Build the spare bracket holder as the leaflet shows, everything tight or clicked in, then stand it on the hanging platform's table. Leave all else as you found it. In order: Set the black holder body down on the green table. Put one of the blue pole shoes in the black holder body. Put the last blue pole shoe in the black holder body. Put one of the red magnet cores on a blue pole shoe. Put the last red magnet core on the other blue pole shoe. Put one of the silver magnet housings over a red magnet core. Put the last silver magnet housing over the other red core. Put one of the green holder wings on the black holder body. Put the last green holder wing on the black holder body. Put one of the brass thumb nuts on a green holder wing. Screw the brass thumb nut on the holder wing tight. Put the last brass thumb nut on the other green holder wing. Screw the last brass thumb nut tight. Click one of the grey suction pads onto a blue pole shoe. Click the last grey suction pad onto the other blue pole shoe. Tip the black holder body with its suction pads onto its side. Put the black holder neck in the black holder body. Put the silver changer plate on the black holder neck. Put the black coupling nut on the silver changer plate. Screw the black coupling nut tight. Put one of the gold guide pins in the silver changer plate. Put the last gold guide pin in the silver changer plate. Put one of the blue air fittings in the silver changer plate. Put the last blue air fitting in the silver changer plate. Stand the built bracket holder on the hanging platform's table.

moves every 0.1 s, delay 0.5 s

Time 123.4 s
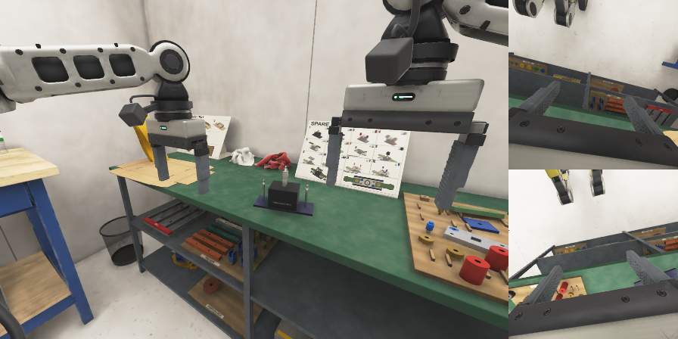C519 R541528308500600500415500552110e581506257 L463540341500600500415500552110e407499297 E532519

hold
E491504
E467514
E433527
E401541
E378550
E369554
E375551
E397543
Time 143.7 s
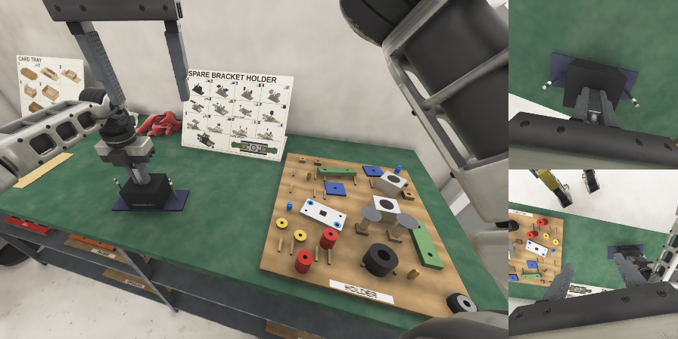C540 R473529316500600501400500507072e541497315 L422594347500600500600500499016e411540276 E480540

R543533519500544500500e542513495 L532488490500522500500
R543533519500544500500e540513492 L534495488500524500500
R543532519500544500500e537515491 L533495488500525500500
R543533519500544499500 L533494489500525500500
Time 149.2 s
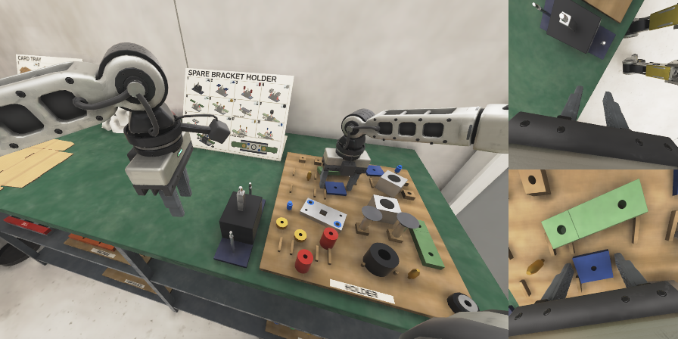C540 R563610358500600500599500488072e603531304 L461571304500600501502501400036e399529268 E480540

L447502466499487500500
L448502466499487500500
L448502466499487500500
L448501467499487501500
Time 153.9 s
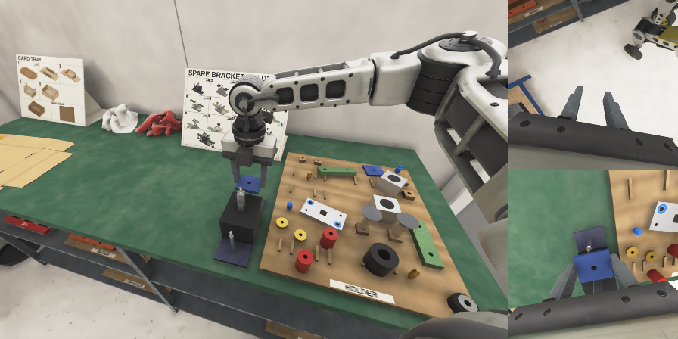C540 R497587339500600500597500475058e566519322 L376572249500600500569500428036e380530178 E480540

hold
hold
R500499499
hold
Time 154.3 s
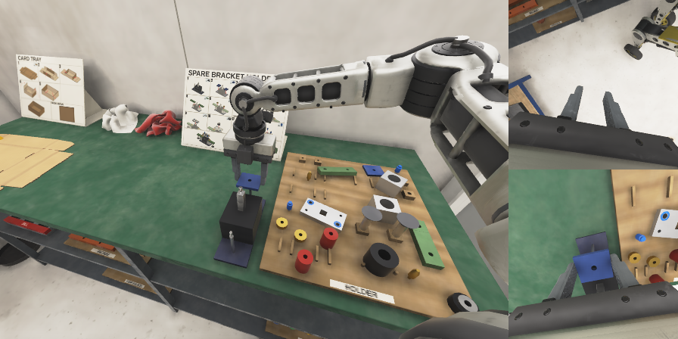C540 R497589344500600500597500475058e565521322 L376572249500600500569500428036e380530178 E480540

R500501500
R500504500499500500500
R500506499
R500505499
R500505500
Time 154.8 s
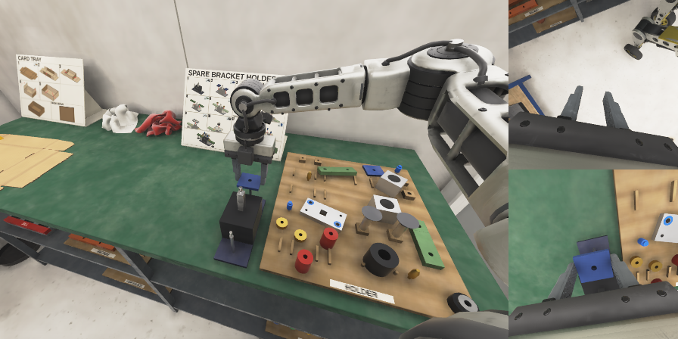C540 R497590344500600501597500476058e565521322 L376572249500600500569500428036e380530178 E480540

R500505500
R500505500
R500505500
R500505500
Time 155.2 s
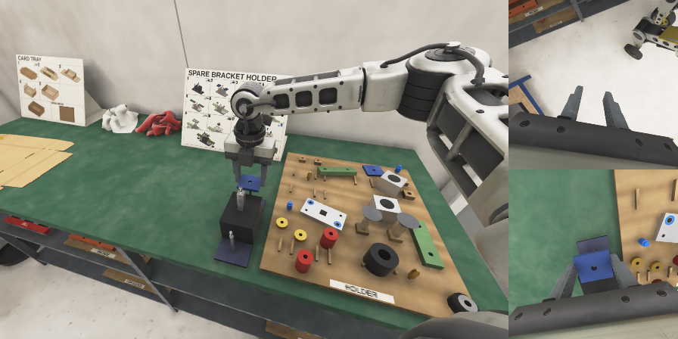C540 R497592344500600500597500476058e564522323 L376572249500600500569500428036e380530178 E480540

R500505500
hold
hold
hold
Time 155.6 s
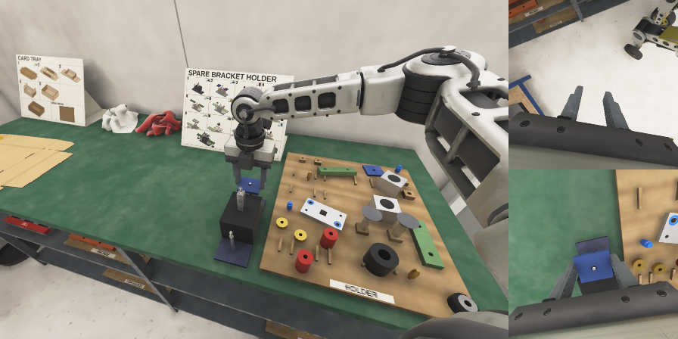C540 R497595344500600500597500476058e564524323 L376572249500600500569500428036e380530178 E480540

R500502500
R500500500
R500498500
R500497500
hold
R500499501
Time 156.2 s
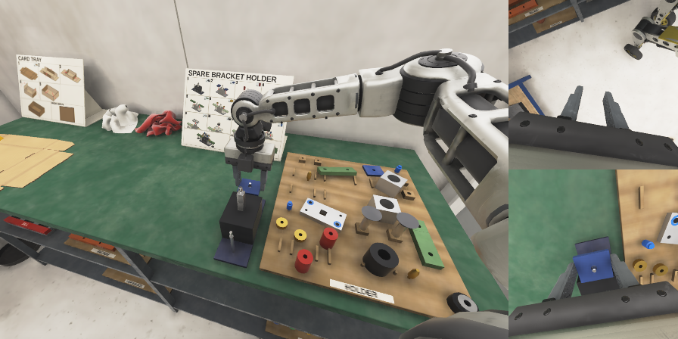C540 R497595344500600500597500476058e564524323 L376573249500600500569500428036e380530178 E480540

R500501501
R500502500
R500503500
R500503500
hold
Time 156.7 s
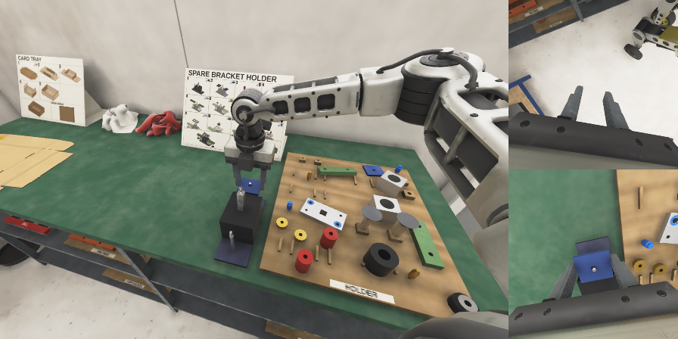C540 R497594344500600500597500476058e564524323 L376572249500600500569500428036e380530178 E480540

hold
hold
R500501500
R500500500
R500498500
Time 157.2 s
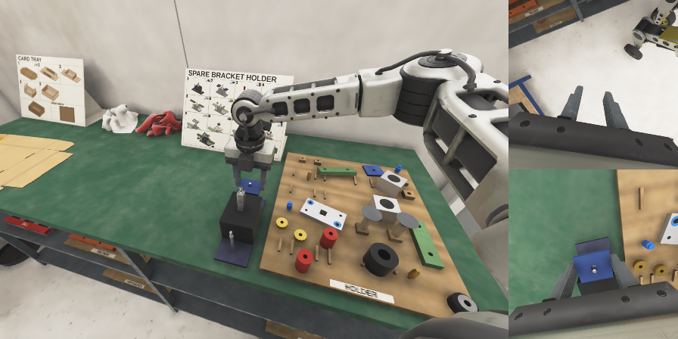C540 R497595345500600500597500476058e564524323 L376573249500600500569500428036e380530178 E480540

R500497500
hold
R501499499
R501501499
R500502500
R500503500
R500503500
hold
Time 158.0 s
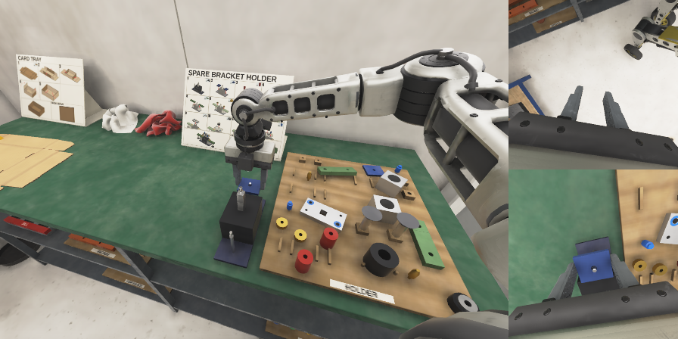C540 R497594344500600500597500476058e564524323 L376572249500600500569500428036e380530178 E480540

hold
R500501500
R500509500
R500519500e497505501
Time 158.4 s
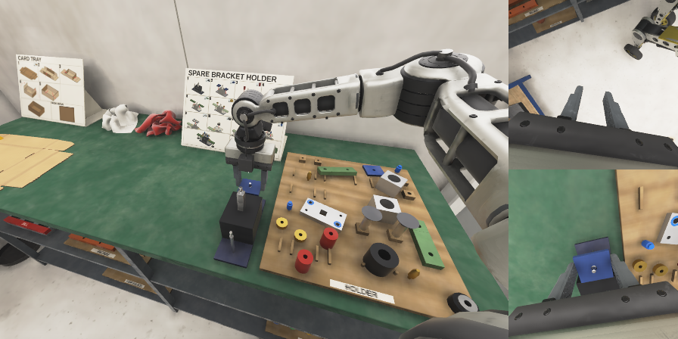C540 R497596344500600500597500476058e564524323 L376572249500600500569500428036e380530178 E480540

R500527500
R500530500
R500524499
R500515500
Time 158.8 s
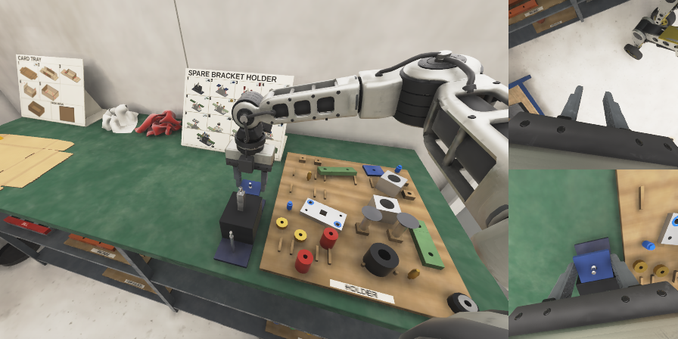C540 R497597344500600500597500476058e564525323 L376572249500600500569500428036e380530178 E480540

R500507500
hold
hold
R500500500500500500514
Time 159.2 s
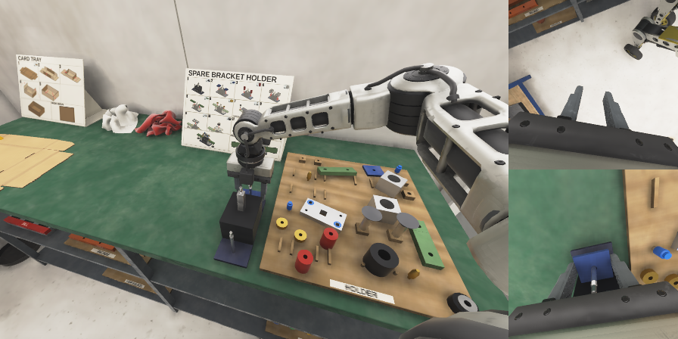C540 R497610344500600500597500476058e562530324 L376573249500600500569500428036e380530178 E480540

hold
hold
hold
R501494500
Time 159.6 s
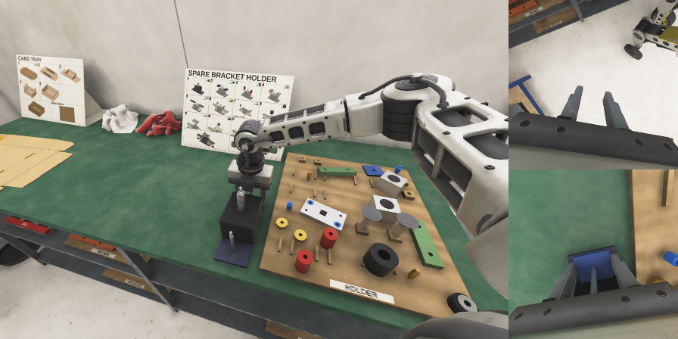C540 R497612344500600500597500476058e562531324 L376573249500600500569500428036e380530178 E480540

R503484501
R516480505
R536485511500499500500
R551489516
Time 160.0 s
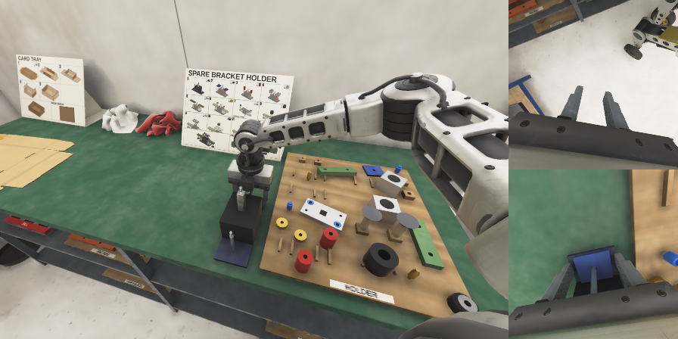C540 R497611344500600500597500476072e562531324 L376573249500600500569500428036e380530178 E480540

R557491518500499500500
R557492518500499500500
R557492518500498500500e534495483
R557492518e530497483
